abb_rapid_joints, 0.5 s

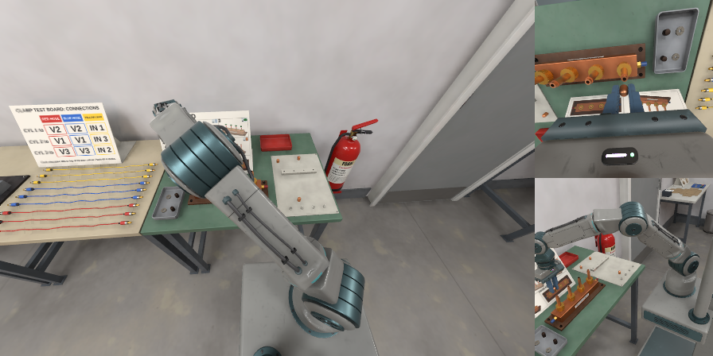R joints -62 42 -32 73 22 71 28, 501 415 174, 0 -1 -100, -2 100 -1, 15. Torso joints 496. Base. Head -2 50. Camera 1 148 678, 65 -3 -76, -4 -100 0
MoveAbsJ [-62.0,42.3,-32.4,73.2,22.1,70.9,27.9], vmax, fine, tool0;
g_MoveTo 15.0;
Set_torso [496.3];
Set_base [0.0,0.0,0.0];
Set_head [-2.4,49.6];

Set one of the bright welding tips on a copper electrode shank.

MoveAbsJ [-62.2,42.3,-32.2,73.9,22.3,70.0,27.9], vmax, fine, tool0;
g_MoveTo 0.0;
Set_head [-2.3,49.6];
